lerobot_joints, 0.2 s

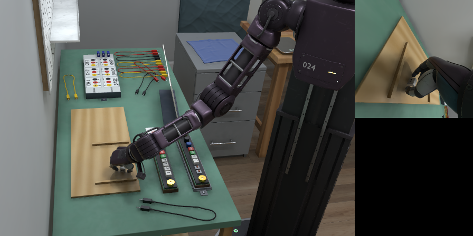R joints 15 19 13 56 -31 -70 52, 377 -479 21, -40 -16 -90, 38 -93 0, 17, tips 12 19 104, 12 60 105, 5 36 62, -8 34 55, -18 33 50. Torso joints 790. Base. Camera 1178 162 896, -73 -41 -54, -53 85 7
{"j1.pos": 15.1, "j2.pos": 18.5, "j3.pos": 13.1, "j4.pos": 56.1, "j5.pos": -31.5, "j6.pos": -70.3, "j7.pos": 51.5, "grip.pos": 21, "thumb_x.pos": 12.4, "thumb_y.pos": 18.7, "thumb_z.pos": 104.2, "index_x.pos": 12.3, "index_y.pos": 60.3, "index_z.pos": 105.5, "middle_x.pos": 5.1, "middle_y.pos": 36.5, "middle_z.pos": 62.2, "ring_x.pos": -8.2, "ring_y.pos": 33.6, "ring_z.pos": 55.0, "little_x.pos": -18.1, "little_y.pos": 33.1, "little_z.pos": 50.2, "t1.pos": 790.1, "forward.pos": 0.0, "left.pos": 0.0, "turn_left.pos": 0.0}

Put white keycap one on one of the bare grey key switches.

{"j1.pos": 23.8, "j2.pos": 18.5, "j3.pos": 8.0, "j4.pos": 40.5, "j5.pos": -38.4, "j6.pos": -72.4, "j7.pos": 53.3, "grip.pos": 21, "thumb_x.pos": 12.2, "thumb_y.pos": 18.6, "thumb_z.pos": 104.2, "index_x.pos": 12.1, "index_y.pos": 59.8, "index_z.pos": 105.4, "middle_x.pos": 4.9, "middle_y.pos": 36.9, "middle_z.pos": 61.5, "ring_x.pos": -8.2, "ring_y.pos": 33.6, "ring_z.pos": 55.0, "little_x.pos": -18.0, "little_y.pos": 33.1, "little_z.pos": 50.0, "t1.pos": 790.2, "forward.pos": 0.0, "left.pos": 0.1, "turn_left.pos": 0.0}
